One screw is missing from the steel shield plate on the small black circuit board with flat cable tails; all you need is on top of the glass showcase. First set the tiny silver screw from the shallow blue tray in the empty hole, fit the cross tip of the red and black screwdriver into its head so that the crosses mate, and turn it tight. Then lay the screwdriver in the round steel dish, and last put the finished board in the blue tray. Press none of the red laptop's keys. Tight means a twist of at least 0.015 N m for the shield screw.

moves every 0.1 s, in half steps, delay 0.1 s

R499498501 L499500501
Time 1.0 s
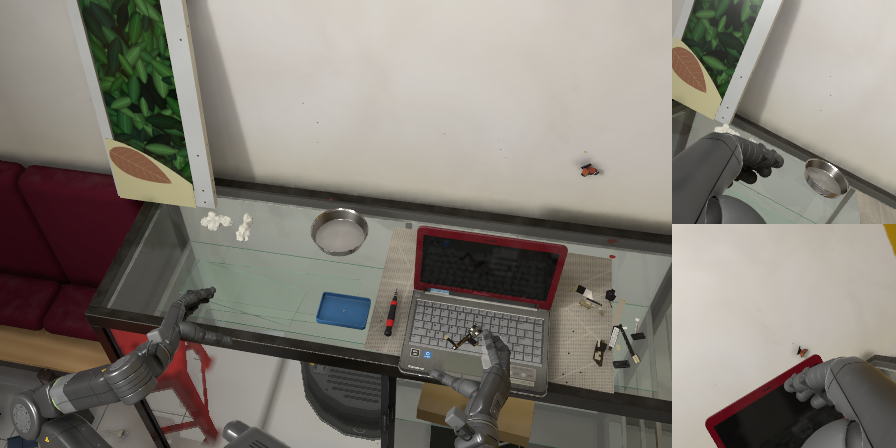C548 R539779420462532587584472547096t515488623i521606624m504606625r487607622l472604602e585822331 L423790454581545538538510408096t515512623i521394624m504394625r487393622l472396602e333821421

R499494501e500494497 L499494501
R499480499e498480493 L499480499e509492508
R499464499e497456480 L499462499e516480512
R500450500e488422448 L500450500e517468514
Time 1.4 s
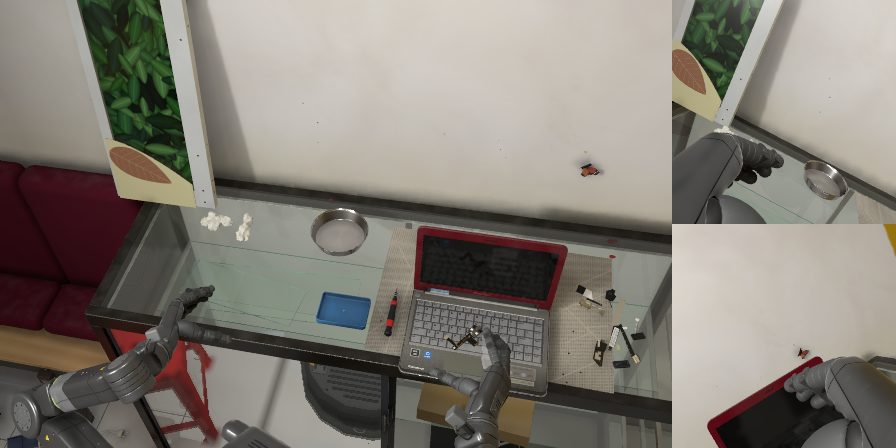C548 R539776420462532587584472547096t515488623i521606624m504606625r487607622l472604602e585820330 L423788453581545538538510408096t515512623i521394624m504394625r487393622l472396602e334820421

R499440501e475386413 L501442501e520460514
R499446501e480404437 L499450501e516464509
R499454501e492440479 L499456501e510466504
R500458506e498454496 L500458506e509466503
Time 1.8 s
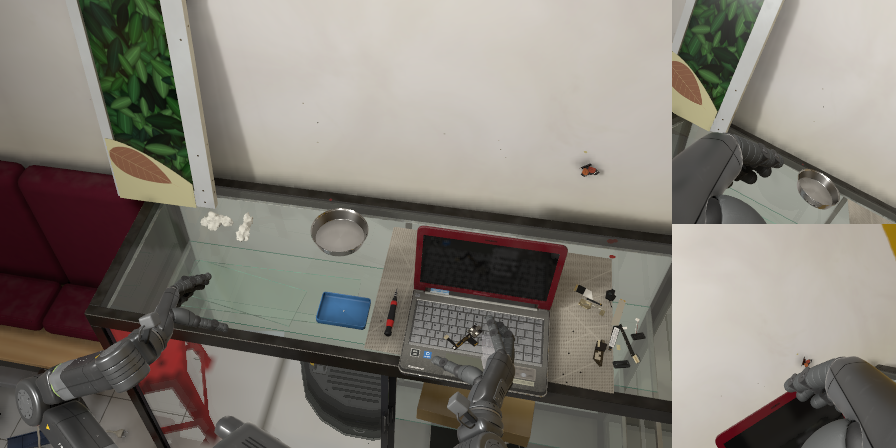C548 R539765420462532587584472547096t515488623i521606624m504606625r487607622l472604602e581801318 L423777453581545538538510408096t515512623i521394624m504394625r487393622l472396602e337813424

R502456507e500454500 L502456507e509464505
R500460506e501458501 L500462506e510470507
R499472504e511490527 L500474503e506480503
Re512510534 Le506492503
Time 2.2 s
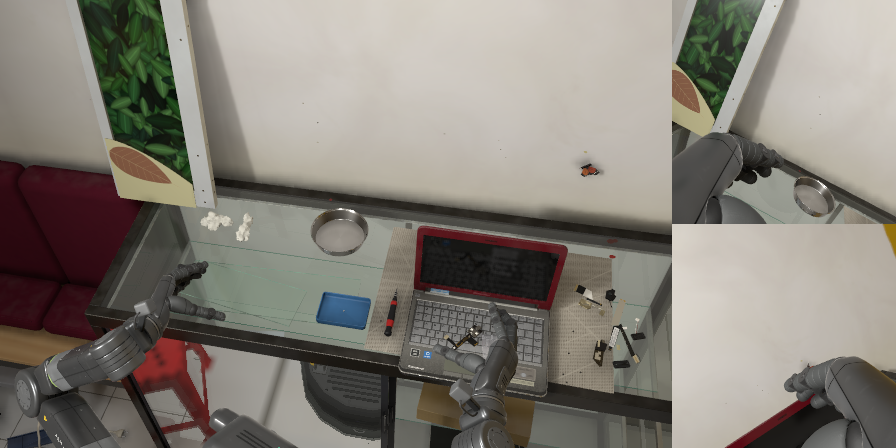C548 R539757420462532587584472547096t515488623i521606624m504606625r487607622l472604602e581792318 L423769454581545538538510408096t515512623i521394624m504394625r487393622l472396602e339806425

hold
L500500503
hold
hold
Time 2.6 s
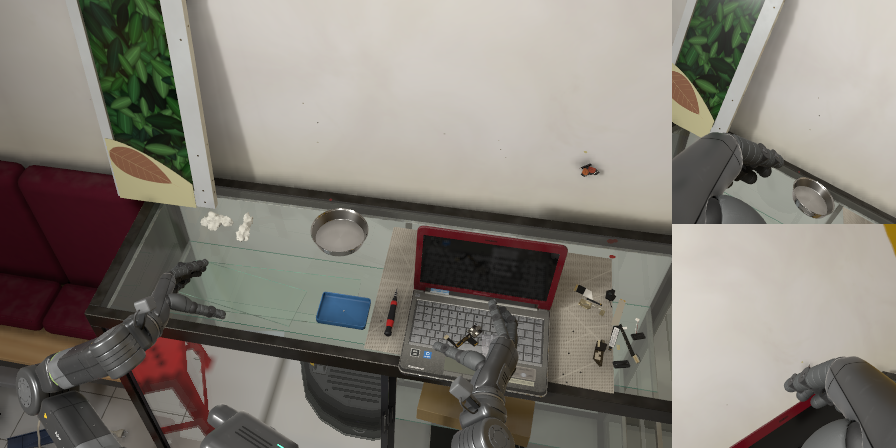C548 R539756421462532587584472547096t515488623i521606624m504606625r487607622l472604602e583793322 L423768454581545538538510408096t515512623i521394624m504394625r487393622l472396602e340805425

hold
Rm500498500
Ri498500500m500481499r500489501l500498501
Ri496500500m500456485r500458494l502476507
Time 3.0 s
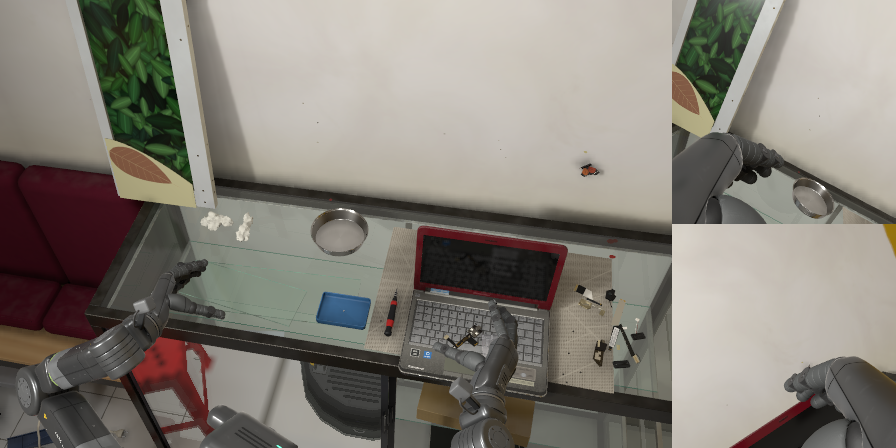C548 R539756420462532587584472547096t515488623i521606624m504605625r487606622l472604602e583793322 L423768454581545538538510408096t515512623i521394624m504394625r487393622l472396602e340805425

Ri495500500m502444462r502436467l506446496
Rm502458456r503448447l507438468
Ri498500500m502482468r502476456l504462454
Rl502488462
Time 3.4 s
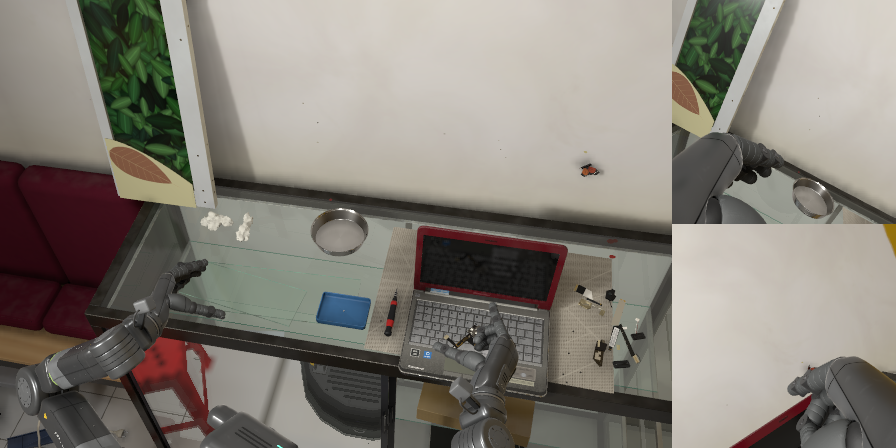C548 R539756420462532587584472547073t515488623i516605624m505548592r489543592l477551598e583793322 L423768454581545538538510408096t515512623i521394624m504394625r487393622l472396602e340805425

Rm500499494l500500484
Rm500500496r500501495l501500495
Rr500500498 Lm500502500
Rm500500498r500500498 Li498500500m500519499r500511501l500502501
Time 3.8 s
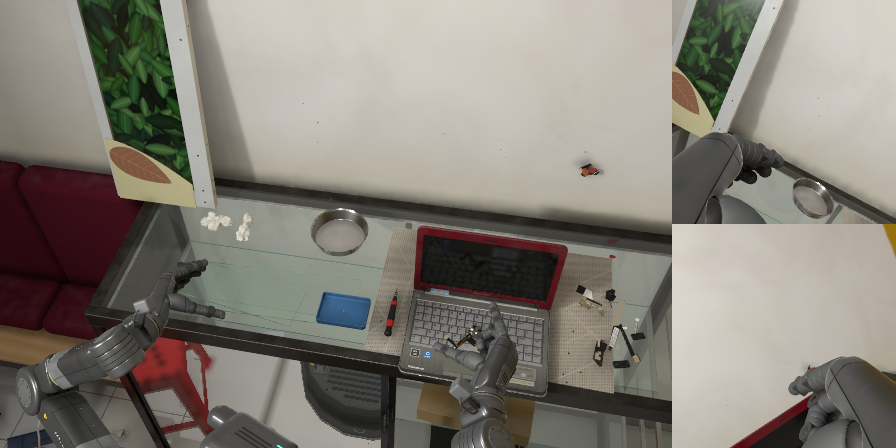C548 R539756420462532587584472547072t515488623i516605624m506544575r490540568l479539561e583793322 L423768454581545538538510408096t515512623i521394624m504394625r487393622l472396602e340805425

Rr500500498l500500499 Li496500500m500544485r500542494l502524507
Rr500500498 Li495500500m502555462r502564467l506554496
Lm502542456r503552448l507562468
Li498500500m502518468r502525456l504538454
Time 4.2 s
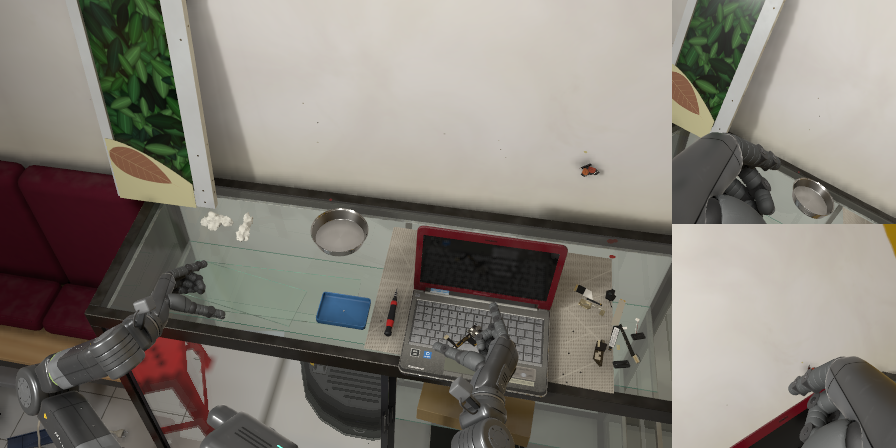C548 R539756420462532587584472547072t515488623i516605624m506544574r490540566l479539560e583793322 L423768454581545538538510408081t515512623i517394624m504438610r488436614l474422609e340805425

Ll502512462
Lm500501494r500500495l500500484
Lm500501496r500499495l501500495
Lr500500498
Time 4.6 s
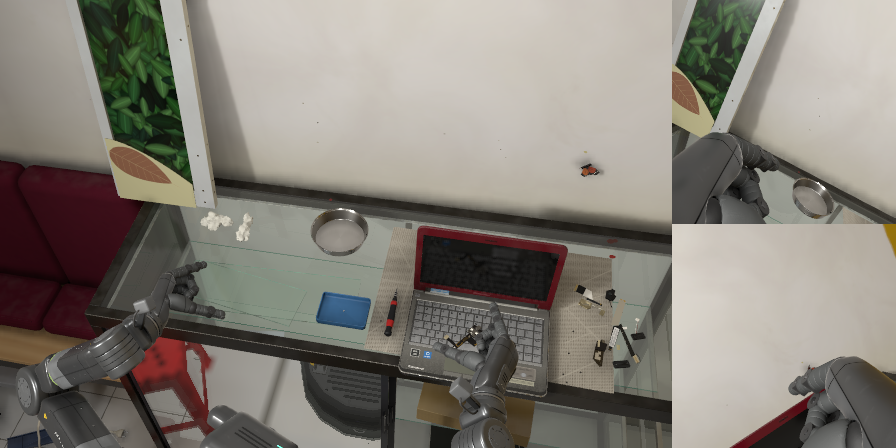C548 R539756420462532587584472547072t515488623i516605624m506544574r490540566l479539559e583793322 L423768454581545538538510408072t515512623i516395624m506456577r490461570l479462561e340805425

R494500503500496503500 Lm500500498r500500498
R486502506499490507500 Lr500500498l500500499
R478504512498484511500 Lr500499499
R468504514499478516500e505506513 Lr500499499
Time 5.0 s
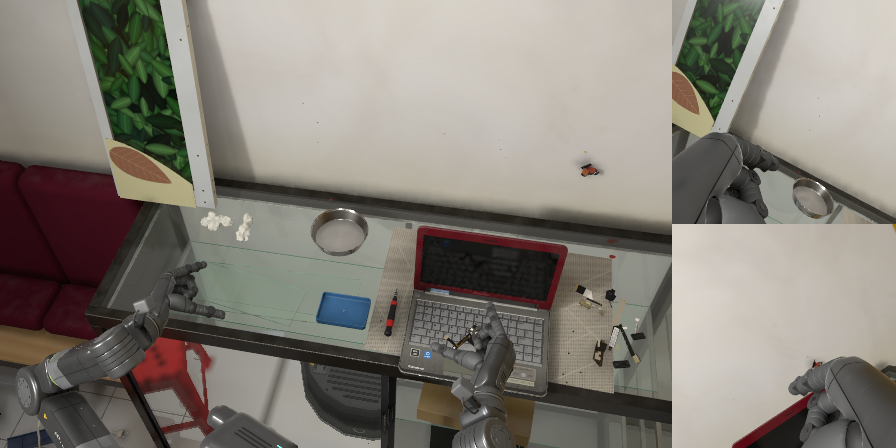C548 R537757421457531585582475551072t515488623i516605624m506544574r490540566l479539559e583794323 L423768454581545538538510408072t515512623i516395624m506457574r490461567l479461560e340805425

R459502514499472521500e506520522
R451498511499464527500e507526528
R445492512500458533500e504526528
R439484509501454537500e505528535 Le497498500
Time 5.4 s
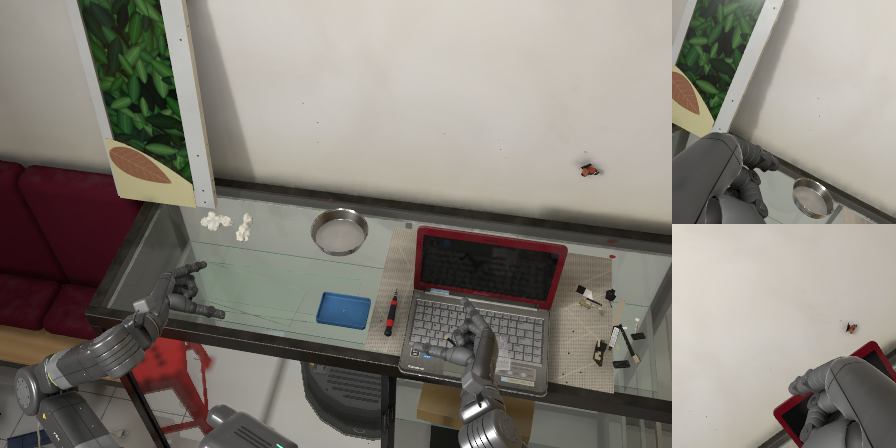C548 R528757423435523573572488568072t515488623i516606624m506544574r490540566l479539559e584797326 L423768454581545538538510408072t515512623i516395624m506456574r490460567l479461559e339805425

R436474503503450544500e506530541
R436462495503446552500e504534545
R445450492503444561500e503536547
R459436489505444568500e500536550
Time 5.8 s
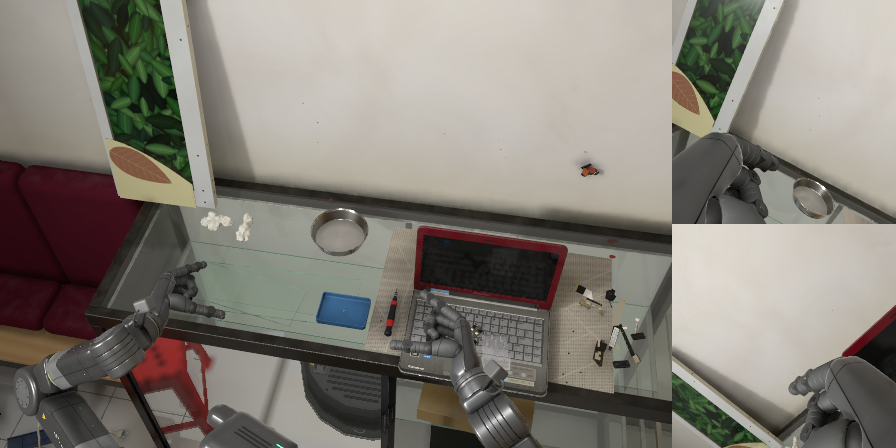C548 R514750421411496545545507589072t515488623i516606624m506544574r490540566l479539559e585803334 L423768454581545538538510408072t515512623i516395624m506456574r490460567l479461559e339805425

R476424488507444575500e497538555
R498414490505446582500e495538558
R523412499503448590500e491536563
R548414513499450598500e487538567
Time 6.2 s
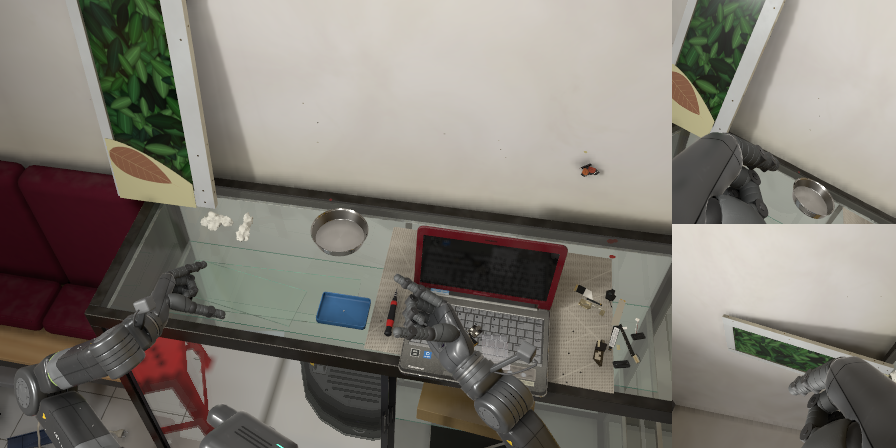C548 R511732418416446509501515599072t515488623i516606624m506544574r490540566l479539559e584810345 L423768454581545538538510408072t515512623i516395624m506456574r490460567l479461559e339805425

R573426530493452601500e482538571 Le504504504
R591442550486456602500
R598460562479458604500
R591474561475454600500e474526566
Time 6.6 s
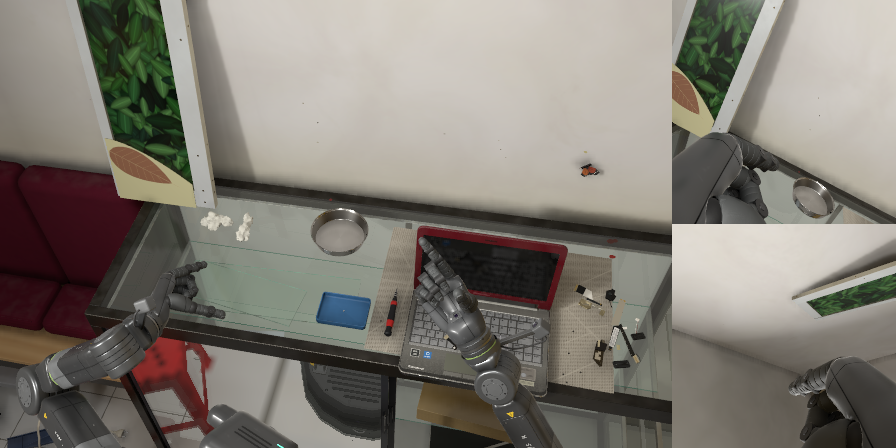C548 R528717425472404495460507591072t515488623i516606624m506544574r490540566l479539559e581817359 L423768454581545538538510408072t515512623i516395624m506456574r490460567l479461559e340805425

R577484553473448596500e472522565
R561490541473442590500e472516559
R543494533473436584500e473508555
R527502536471432580500e473504552
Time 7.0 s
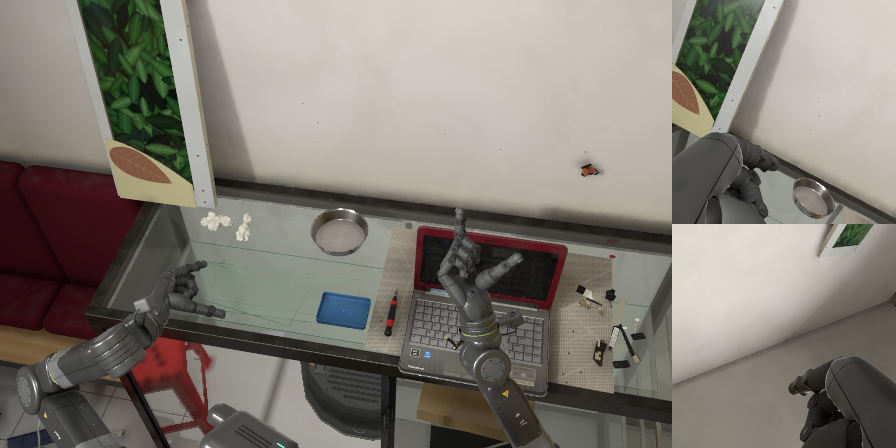C548 R546714436535408516430485570072t515488623i516606624m506544574r490540566l479539559e576821372 L423768454581545538538510408072t515512623i516395624m506456574r490460567l479461559e340805425

R514522555464434576500e472502550
R506552590451440575500e472498548
R497592626434450567500e474496542
R492632649420460559500e480492536
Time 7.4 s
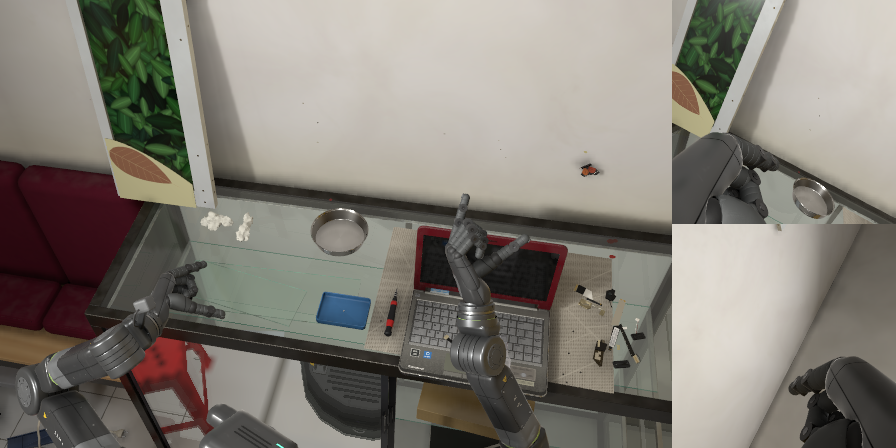C548 R550723453560447560420460545072t515488623i515606624m506544574r490540566l479539559e570822382 L423768454581545538538510408072t515512623i516395624m506456574r490460567l479461559e340805425

R492662646410468552500
R498680622405476548500
R508678582408484545500e503478503
R517668543411490545500e508474497
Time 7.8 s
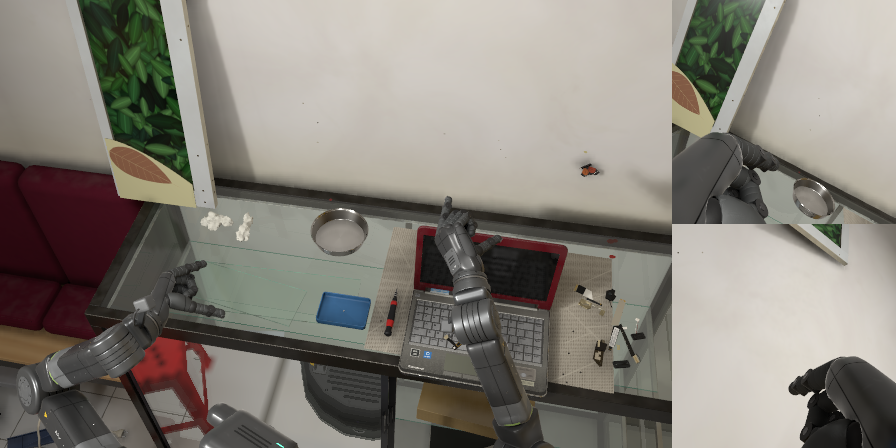C548 R548759481552516584425462554072t515488623i515606624m506544574r490540566l479539559e567819388 L423768454581545538538510408072t515512623i516395624m506456574r490460567l479461559e340805426

R523648511417496545500e513472493
R524626487425498542500e514476488
R522608471430498539500e512476490
R517590461436500536500e510478493
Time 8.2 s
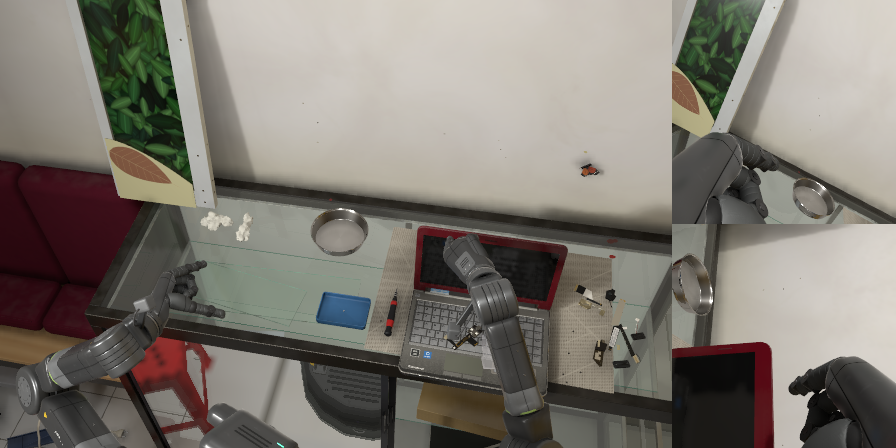C548 R552791482536572560433475570072t515488623i515606624m506544574r490540566l479539559e569815386 L423768454581545538538510408072t515512623i516395624m506456574r490460567l479461559e340805425

R514574453442500533500e510478493
R511556450447500530500e510480490
R508542453456500527500e508482491
R507530455462500522500e507486493
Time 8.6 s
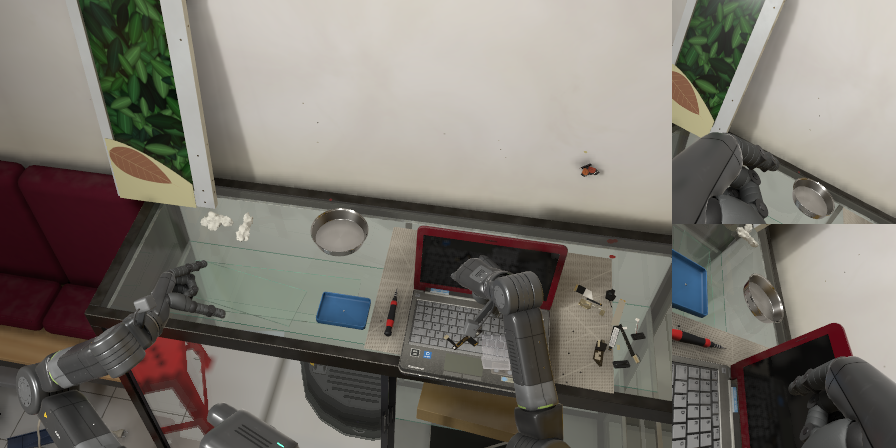C548 R554807472516595526437490577072t515488623i515606624m506544574r490540566l479539559e571811384 L423768454581545538538510408072t515512623i516395624m506456574r490460567l479461559e340805425

R506520459468500519500e504492493
R505514466474500516500e503494494
R503510473481500512500e503494497
R502506480486500509500e503494497
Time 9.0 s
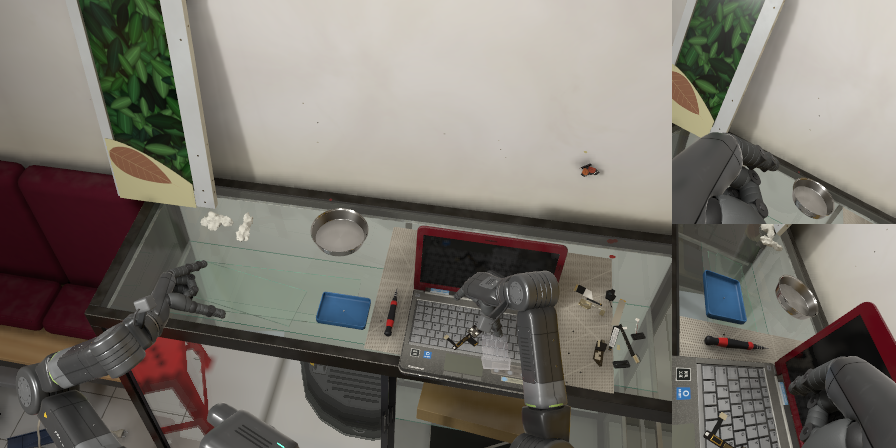C548 R555811464503600505437498578072t515488623i515606624m506544574r490540566l479539559e572808383 L423768454581545538538510408072t515512623i516395624m506456574r490460567l479461559e340805425

R501502487
hold
R497498497500500500500
hold
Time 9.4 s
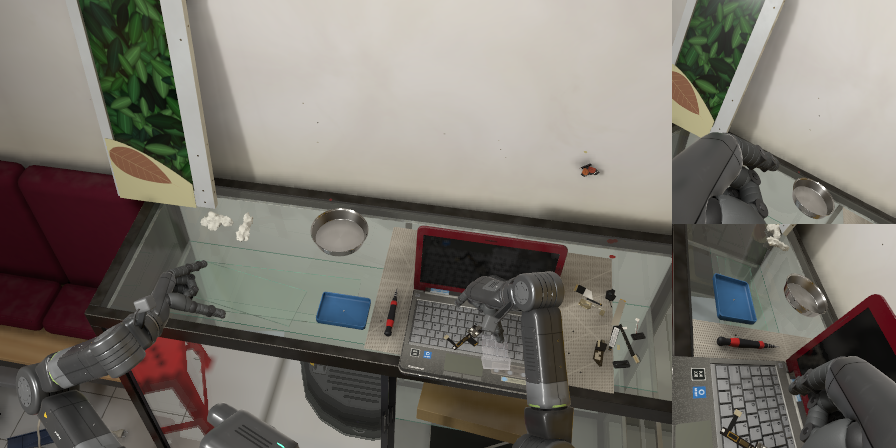C548 R555812462500600500437500578072t515488623i515606624m506544574r490540566l479539559e573808382 L423768454581545538538510408072t515512623i516395624m506456574r490460567l479461559e340805425

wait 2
R500496497
hold
R498494496
R498494496
R498494496
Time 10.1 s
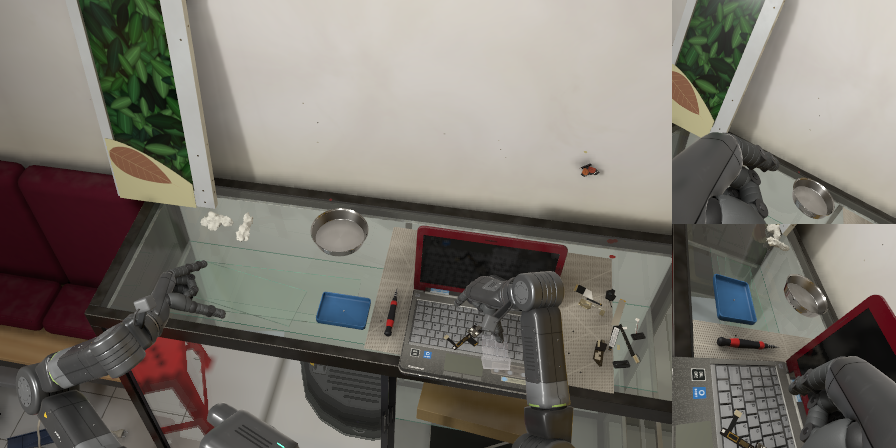C548 R555812462500600500437500578072t515488623i515606624m506544574r490540566l479539559e573808382 L423768454581545538538510408072t515512623i516395624m506456574r490460567l479461559e340805425

hold
hold
R502510507t500501500i500499500
R505526518t500506502i500494502
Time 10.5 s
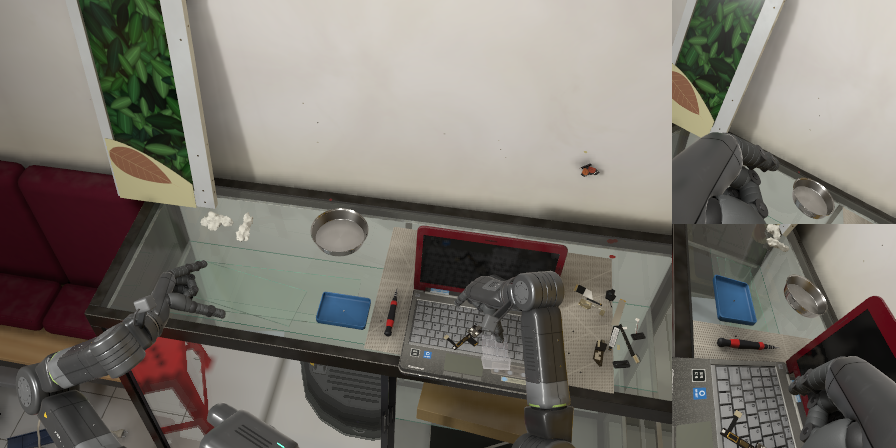C548 R555812462500600500437500578072t515488623i515606624m506544574r490540566l479539559e573808382 L423768454581545538538510408072t515512623i516395624m506456574r490460567l479461559e340805425

R505542530t500511501i500489501
R507550537t500514500i500485498
R507554539t500512498i500488496
R508554538500500500500t500509493i500490489
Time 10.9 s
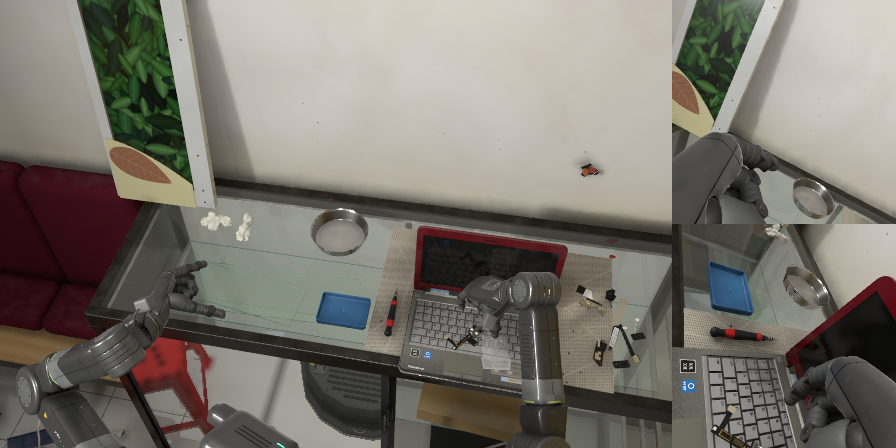C548 R556821468500600500437500578051t515501624i516590624m506544574r490540566l479539559e571810384 L423768454581545538538510408072t515512623i516395624m506456574r490460567l479461559e340805425

R508552538t500510487i500489484
R508550538t501510485i501489487
R505540530t501510488i501490493
R505528518t501512494i501491499
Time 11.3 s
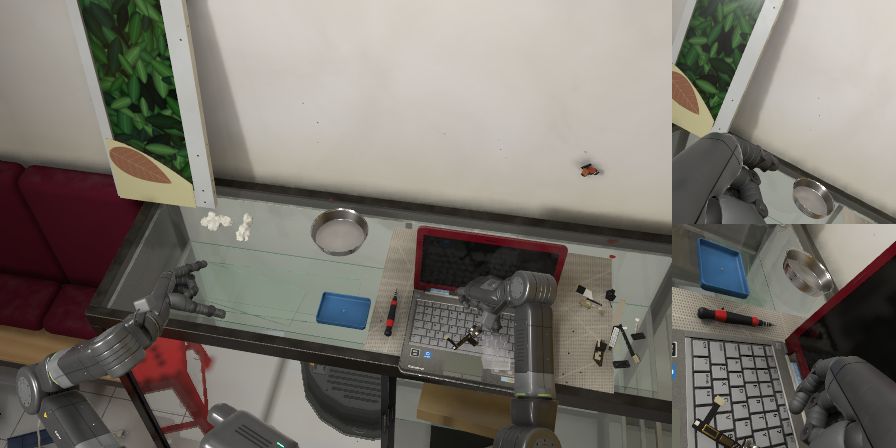C548 R558832476500600500437500578031t516514610i516576608m506544574r490540566l479539559e567813389 L423768454581545538538510408072t515512623i516395624m506456574r490460567l479461559e340805425

R502512507t499504498i500499499
Rt500510497i501492497m500500498r500501498l500501498
Rt500501500i500498500m501500500r500501500l500501500
Rt501501500m500500501l500500501
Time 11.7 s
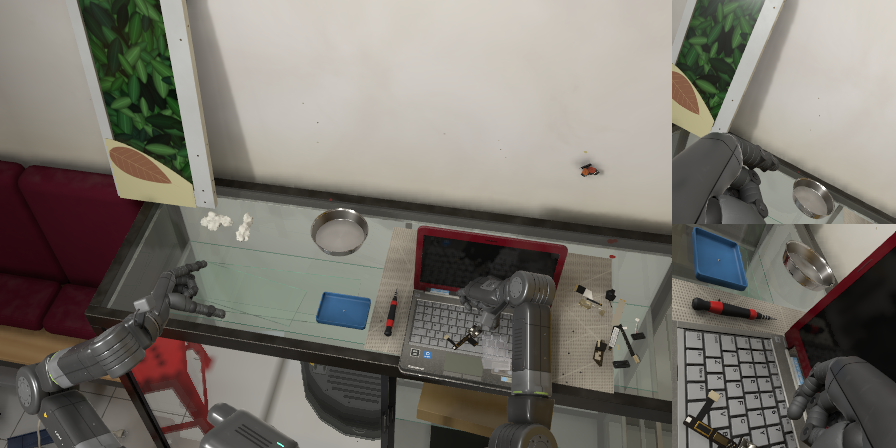C548 R559835478500600500437500578017t516524606i517569606m506544573r490540565l478539558e566814391 L423768454581545538538510408072t515512623i516395624m506456574r490460567l479461559e340805425

Rt501500501m500500501r500500501
Rt500505499i501493498m500500499r500500499l501500499
Rt500501500i500500501m500499500r500499500l501500500
R500498500i500501500m500500501
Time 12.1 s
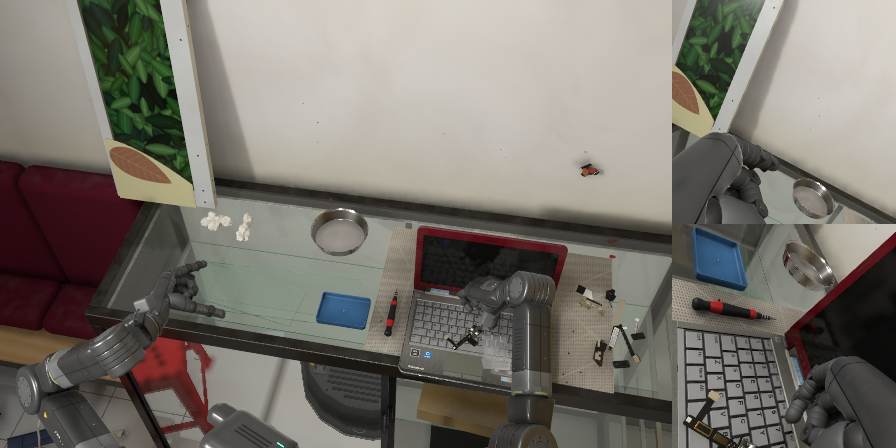C548 R559835478500600500437500578013t517526606i518565607m506544574r490541566l479539559e566814391 L423768454581545538538510408072t515512623i516395624m506456574r490460567l479461559e340805425

Rt500499501m500500501
hold
hold
R498508496
R497520494
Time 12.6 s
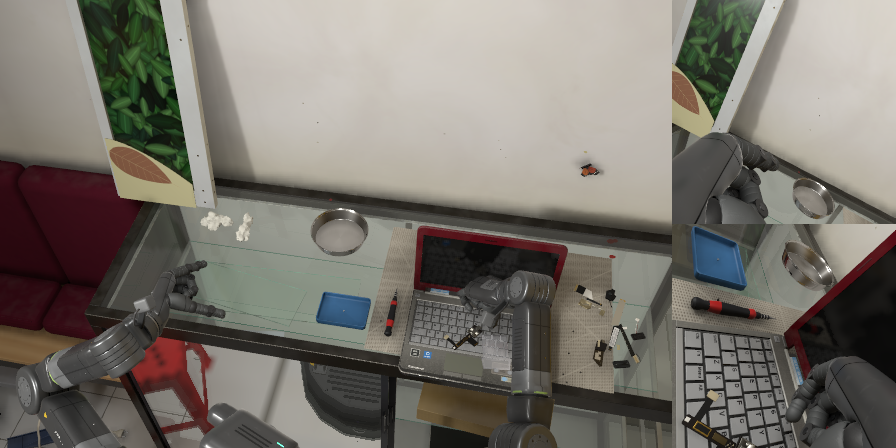C548 R559835479500600500437500578015t517526607i517568607m506543574r490540566l479539560e566814391 L423768454581545538538510408072t515512623i516395624m506456574r490460567l479461559e340805425

R500534492
R501542490
R500546492
R498544493500498500500
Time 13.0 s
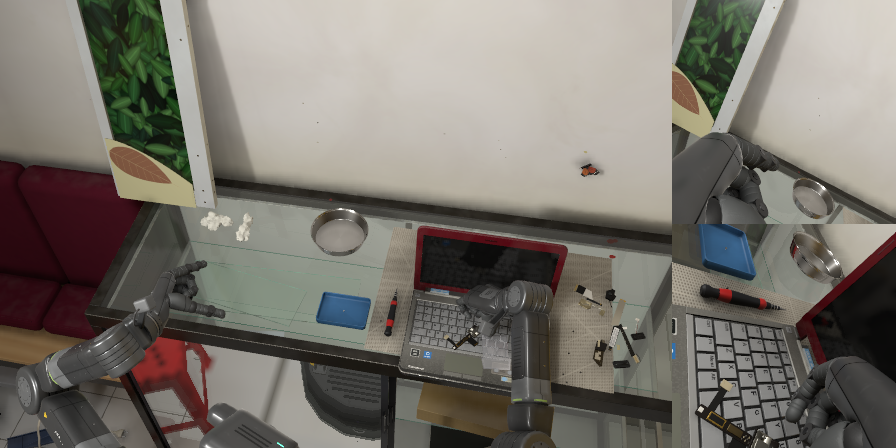C548 R559841478500600500437500578015t517526607i517568607m506543574r490540566l479539560e566818389 L423768454581545538538510408072t515512623i516395624m506456574r490460567l479461559e340805425

R500534494
R498522496
hold
R499502499
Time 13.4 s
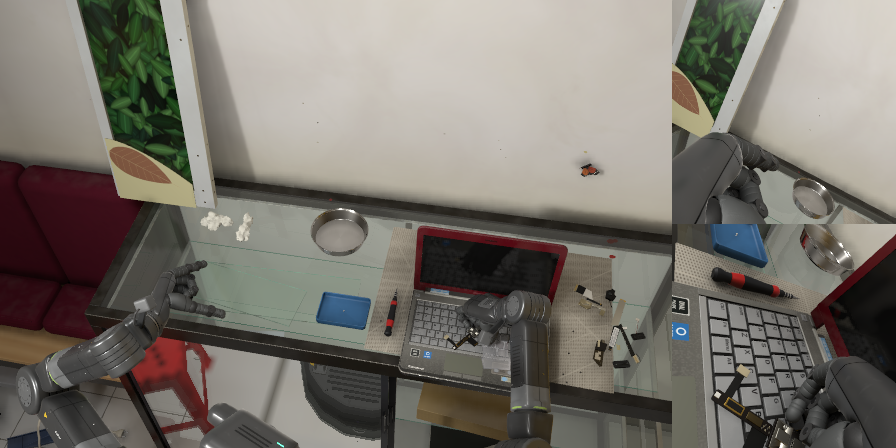C548 R559849477500600500437500577015t517526607i517568607m506543574r490540566l479539560e567821387 L423768454581545538538510408072t515512623i516395624m506456574r490460567l479461559e340805425

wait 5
R500498497
hold
hold
hold
R500500497
hold
hold
Rt500499500
hold
hold
R499498499
hold
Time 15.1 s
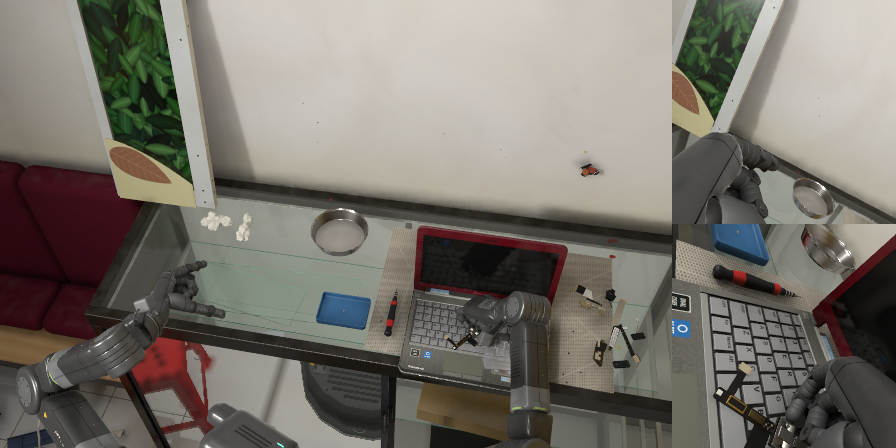C548 R559850477500600500437500577016t517525606i517568607m506543574r490540566l479539560e567822387 L423768454581545538538510408072t515512623i516395624m506456574r490460567l479461559e340805425

hold
R499500499t501499500
hold
hold
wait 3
